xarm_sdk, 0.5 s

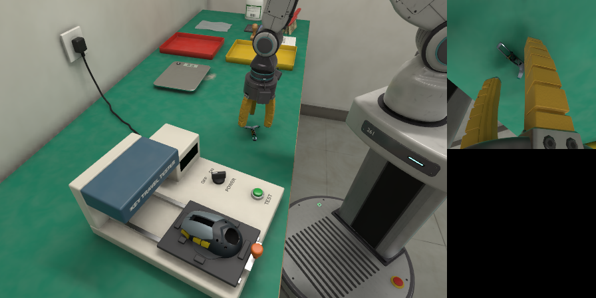R 302 -289 40, 3 -4 -100, 56 -83 5, 65. Camera 734 256 533, -38 -64 -66, -87 50 2
arm.set_servo_cartesian([302.2, -288.8, 40.3, 177.3, -0.3, 34.1])
arm.set_gripper_position(547)

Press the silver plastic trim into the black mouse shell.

arm.set_servo_cartesian([303.6, -289.7, 8.5, 179.8, 0.0, 34.2])
arm.set_gripper_position(274)
